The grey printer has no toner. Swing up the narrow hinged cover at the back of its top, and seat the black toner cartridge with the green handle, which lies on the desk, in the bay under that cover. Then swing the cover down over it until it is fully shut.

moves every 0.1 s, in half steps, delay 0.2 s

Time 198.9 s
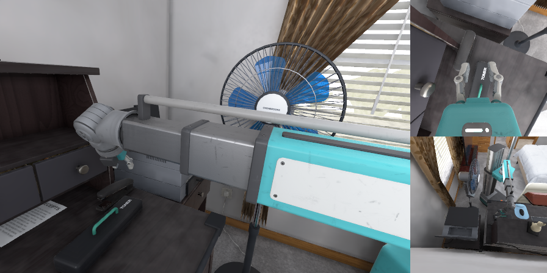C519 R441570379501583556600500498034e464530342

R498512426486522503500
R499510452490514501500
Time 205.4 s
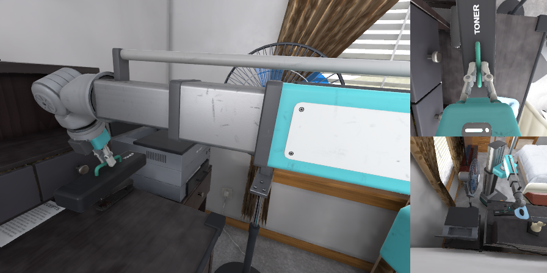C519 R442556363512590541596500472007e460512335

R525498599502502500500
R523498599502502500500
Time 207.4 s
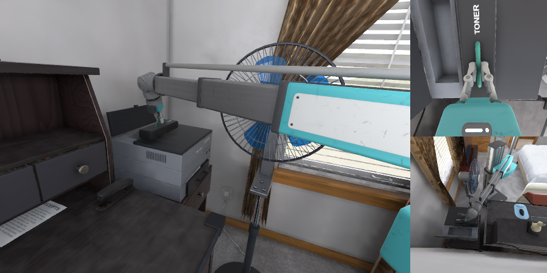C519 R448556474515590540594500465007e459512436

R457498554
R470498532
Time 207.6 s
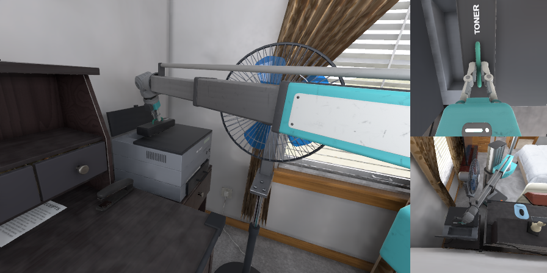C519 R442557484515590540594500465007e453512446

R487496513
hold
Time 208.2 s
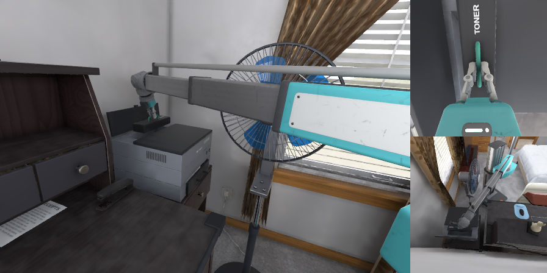C519 R435556492515590540594500465007e446512454

R488498503
R476498509
R467500512
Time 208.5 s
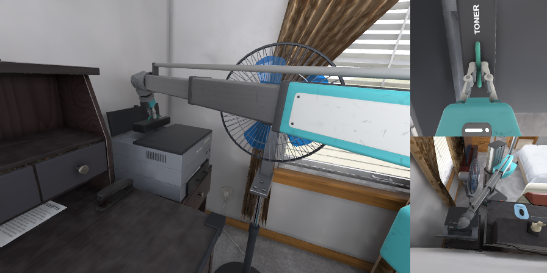C519 R435556492515590540594500465007e446512454

R471498510
R484498507502502500500
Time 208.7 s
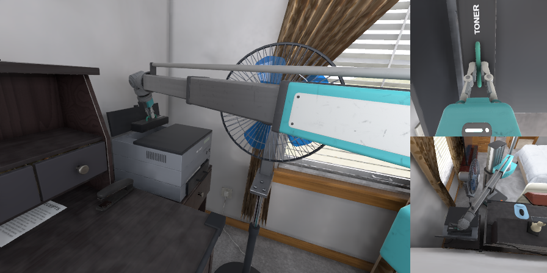C519 R432556494515590540594500465007e443512455

hold
R502498498500500500500
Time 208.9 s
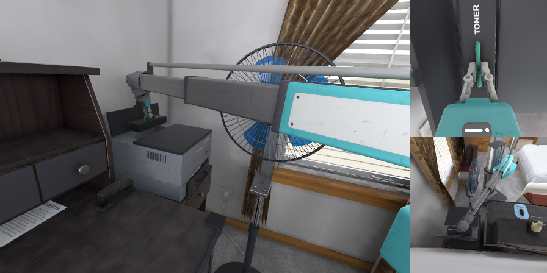C519 R429556495515590540593500464007e439512457

hold
R500500498
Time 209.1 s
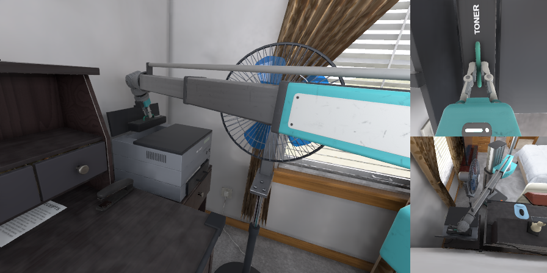C519 R429556495515590540593500464007e439512457

R500508500e500514500
R500524500e500528500
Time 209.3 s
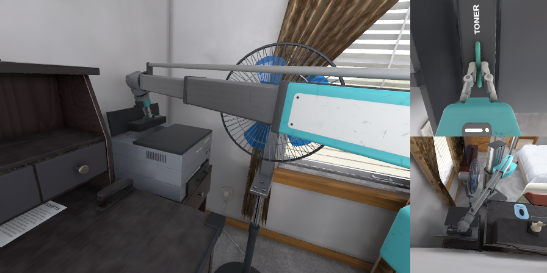C519 R429557495515590540593500464007e440512457

R500538500e500538500
R500540498e500544498
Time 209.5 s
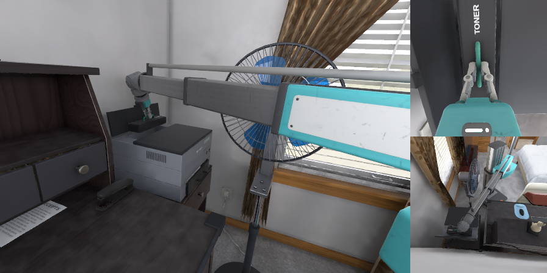C519 R429558495515590540593500464007e440513457

R500530498e500536498
R502514498e500520500
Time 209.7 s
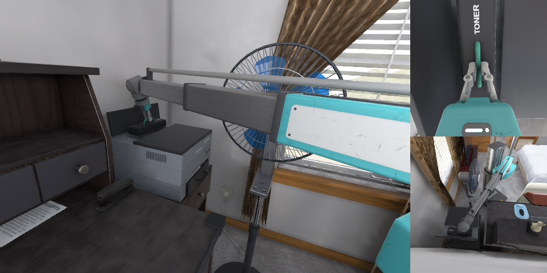C519 R429563495515590540593500464007e439517457

Re500506500
hold
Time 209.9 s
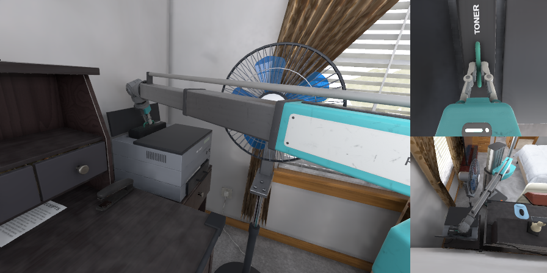C519 R429566495515590540593500464007e439521457

hold
hold
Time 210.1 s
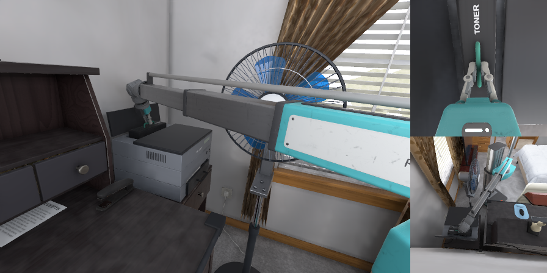C519 R429566495515590540593500464007e440522457

R500502498e498508498
R500516498e498520498
R500534500e500534500
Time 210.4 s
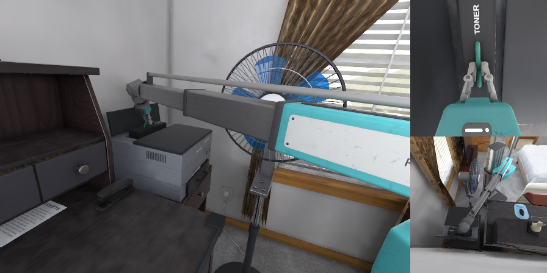C519 R429566495515590540593500464007e440521457

R500546500e500544502
R500550500e500546502
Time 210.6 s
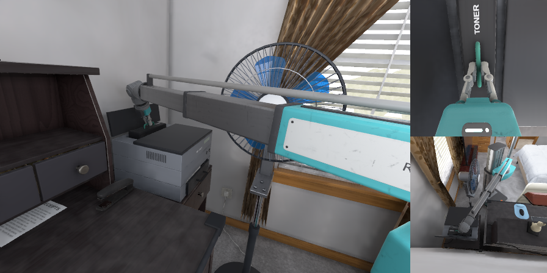C519 R429568495515590540593500464007e440523457

R500548498e500544500
R500540498e498544496
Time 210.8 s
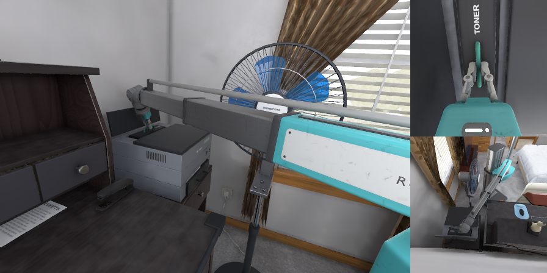C519 R429575495515590540593500464007e440530457

R500524498e498528496
Re500510500
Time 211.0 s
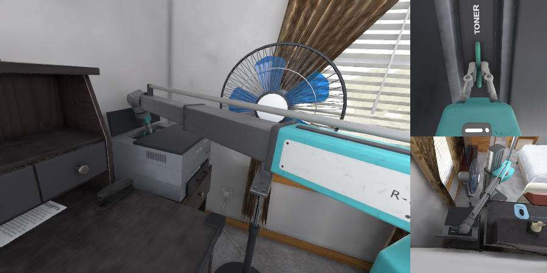C519 R429578495515590540593500464007e440533457

hold
hold
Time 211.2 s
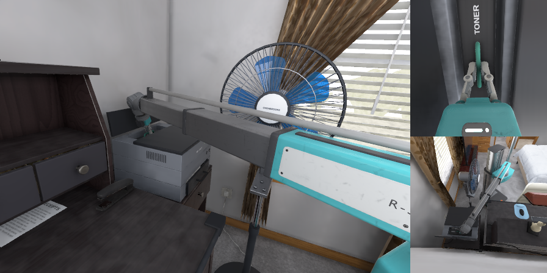C519 R429580495515590541593500464007e439536457

hold
R500506500498500500527
hold
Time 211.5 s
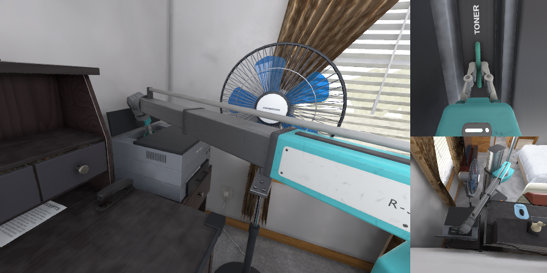C519 R429580495515590541593500464007e439536457

hold
hold
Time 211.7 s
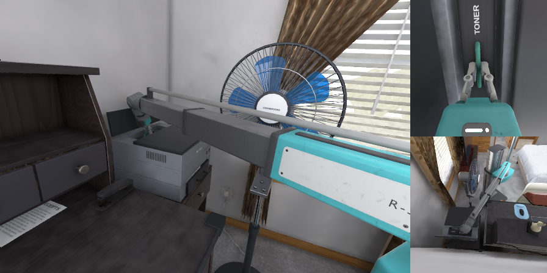C519 R429580495515590541593500464009e439536457

hold
hold
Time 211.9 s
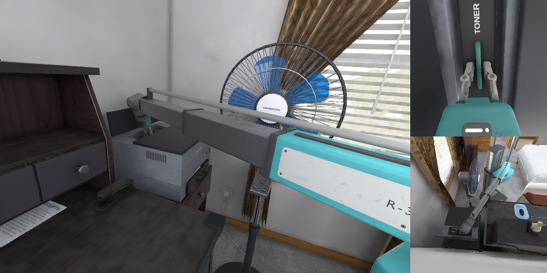C519 R429580495515590541593500464025e439537457

hold
hold
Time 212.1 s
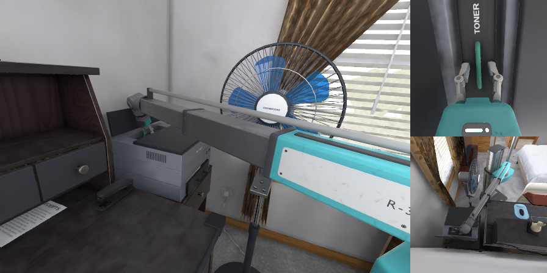C519 R429581495515590541593500464034e439537457

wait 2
R500498500
R500488500e500488502
R500472500e500472502
